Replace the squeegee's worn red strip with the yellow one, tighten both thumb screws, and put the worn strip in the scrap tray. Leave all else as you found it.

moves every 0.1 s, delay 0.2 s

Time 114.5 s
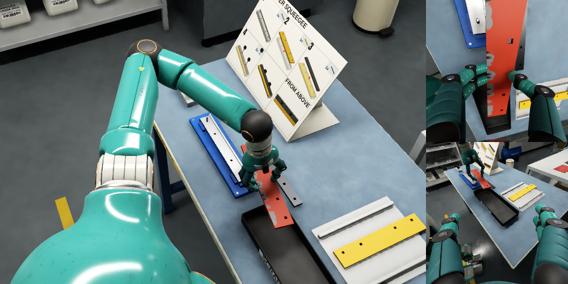C551 R546720310518545588598499481126t500425646i512574647m488574647e508752220 L537754421516599506595483527034t500528646i512477646m488477646e465684457

B503484489
B502489493
B501494497
hold
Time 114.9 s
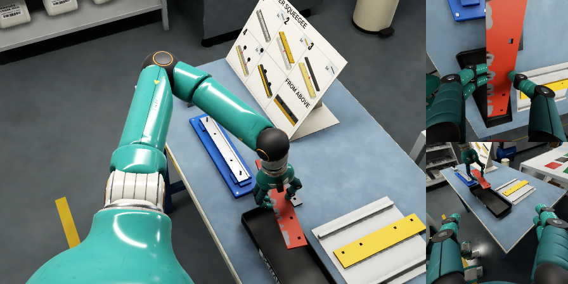C551 R548720299521545587597499477126t500425646i512574647m488574647e507752211 L543754410516599505596483523034t500528646i512477646m488477646e472684449

hold
hold
hold
hold
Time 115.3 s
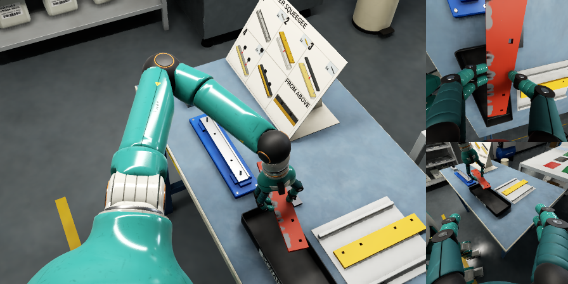C551 R548720299521545587597498477126t500425646i512574647m488574647e507752211 L543754410516599505596483523034t500528646i512477646m488477646e472684449

L502500491500498500500
L505500482499496499500
L508500471499495499500
L509500463499493499500
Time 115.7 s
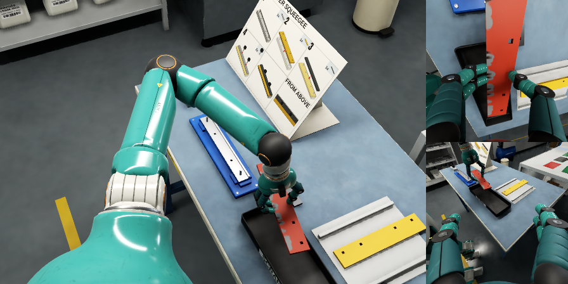C551 R548720299521545587597498477126t500425646i512574647m488574647e507752211 L544754406517598505595482526034t500528646i512477646m488477646e475688449

L511501459499492498500
L511502460498493498500
L509502465498494499500
L506503471499495499500
